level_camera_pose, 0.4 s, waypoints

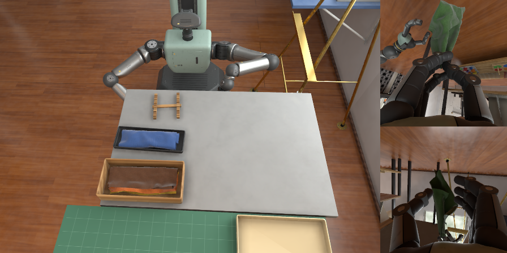R -113 1629 996, 88 43 -23, 18 15 97, 40, tips 0 -30 145, 23 28 146, 0 28 147, -23 28 147. L 61 1392 979, -44 85 -29, 69 11 -72, 0, tips 0 5 144, 23 8 143, 0 -9 149, -23 7 143. Base. Camera 1870, -3 84 54, 100 4 0
R472907499588543477518515597040t500500500i500500500m500500500r500500500 L515848495456585471569511428000t500500500i500500500m500500500r500500500 B500500500

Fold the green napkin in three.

R472905500588541477518515597041t500499500 L514846496456585471573516434000t500486493m500516493
